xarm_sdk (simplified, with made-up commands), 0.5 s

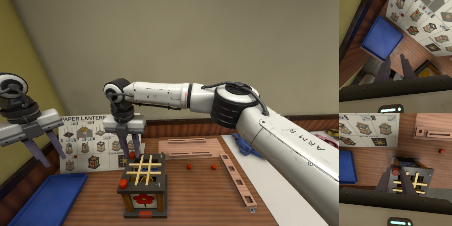R 522 26 996, 0 0 -100, -31 -95 0, 32. L 540 280 1026, -1 0 -100, 55 -84 0, 32. Base. Camera 157 -24 1375, 83 -23 -50, -27 -96 0
right.set_servo_cartesian([522.0, 25.6, 996.0, -179.9, 0.0, -18.3])
right.set_gripper_position(211)
left.set_servo_cartesian([540.3, 279.8, 1026.5, -179.9, 0.3, 33.4])
left.set_gripper_position(214)
base.move(0.0, 0.0, 0.0)

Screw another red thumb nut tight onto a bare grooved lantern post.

right.set_servo_cartesian([521.9, 25.4, 996.0, -179.8, 0.0, 21.2])
right.set_gripper_position(191)
left.set_servo_cartesian([540.3, 279.8, 1026.4, -179.9, 0.3, 33.4])
left.set_gripper_position(211)
base.move(0.2, 0.0, 0.0)
